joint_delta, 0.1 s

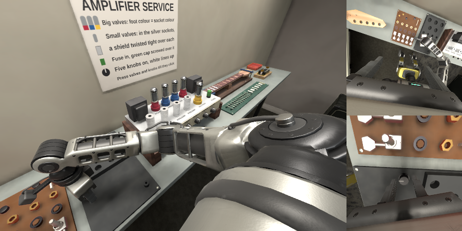R joints 53 12 -66 87 52 -100 -37, 432 -15 25, 0 1 -100, 98 19 0, 40. L joints 165 9 -144 56 162 -115 26, 373 155 578, 0 0 -100, 0 -100 0, 110. Torso joints 486. Base. Head -48 38. Camera 98 -64 498, 53 -59 -61, -74 -67 0

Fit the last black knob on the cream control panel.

R494500495494494511496500 B500500500
